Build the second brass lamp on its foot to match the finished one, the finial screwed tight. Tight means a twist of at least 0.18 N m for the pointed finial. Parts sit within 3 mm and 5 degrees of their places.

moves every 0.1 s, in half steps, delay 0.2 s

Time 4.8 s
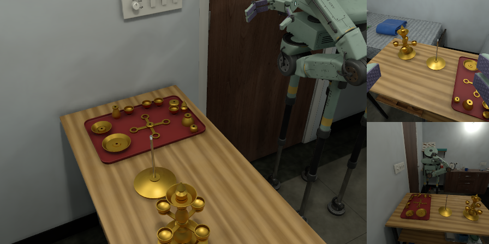C537 R562616535434535434429500570120e645651520

R484512497501504498500e510502503
R465528494505508494500e522502506
R443548490511514490500e526502510
R426560489515520487500e504510497
R415568488514520489500
R408572489511518492500
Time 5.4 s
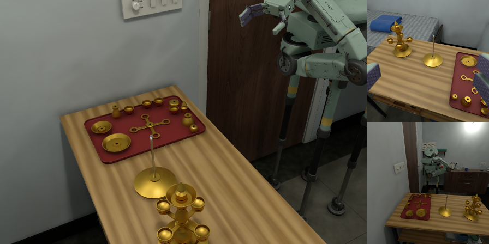C537 R555621534432540438433500574120e648651521

R408574489508514493500
R408574489507510495500
R407572491505508498500
R404574492504508497500
R404574492503506499500
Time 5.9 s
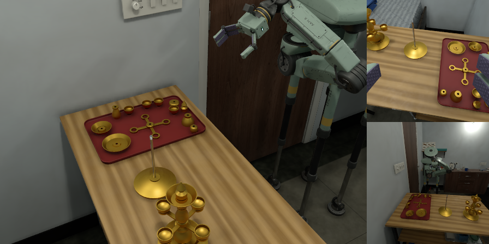C537 R532639531428551452443498582120e638656516

R405572490503506499500
R405572490
R405570490503504499500
R405572490503504499500
R405570490503504499500
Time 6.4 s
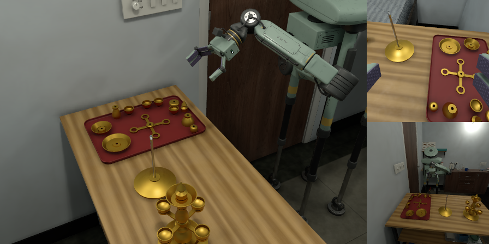C537 R508658528427553457447497585120e624661511

R403570489502504501500
R403568489502506501500
R406568488503506499500
R404568487503506499500
R404568487503506499500
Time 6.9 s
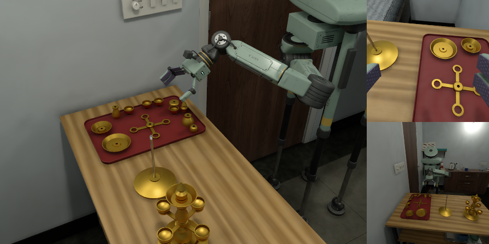C537 R483676526426555461450495587120e606668510

R402568486503508499500
R403568484503508499500
R404570483504508500500
R411570482504508500500
R423568481503506499500
